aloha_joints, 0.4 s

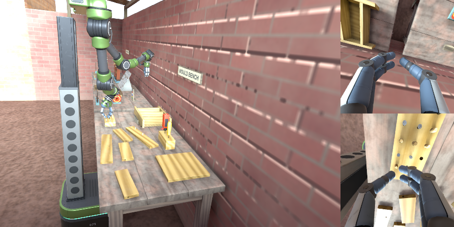R joints -73 12 63 32 -98 56, 147 181 82, 1 0 -100, 97 25 1, 8, tips 0 -13 146, 12 12 147, -12 12 147. L joints 30 38 75 -37 -95 -120, 583 584 384, 0 -1 -100, -16 99 -1, 9, tips 0 13 145, 12 -12 147, -12 -12 146. Torso joints 807. Base. Camera 13 -1671 745, 35 88 -31, 94 -34 8
[0.520, 0.655, 1.309, -0.640, -1.659, -2.090, 0.07, 0.000, 0.013, 0.145, 0.012, -0.012, 0.147, -0.012, -0.012, 0.146, -1.270, 0.212, 1.104, 0.567, -1.702, 0.978, 0.06, 0.000, -0.013, 0.146, 0.012, 0.012, 0.147, -0.012, 0.012, 0.147, 0.807, 0.000, 0.000, 0.000]

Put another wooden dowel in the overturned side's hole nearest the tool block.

[0.532, 0.685, 1.272, -0.646, -1.656, -2.075, 0.07, 0.000, 0.014, 0.146, 0.012, -0.012, 0.147, -0.012, -0.012, 0.146, -1.267, 0.230, 1.053, 0.578, -1.679, 0.960, 0.06, 0.000, -0.013, 0.146, 0.012, 0.012, 0.147, -0.012, 0.012, 0.147, 0.807, 0.000, 0.000, 0.000]
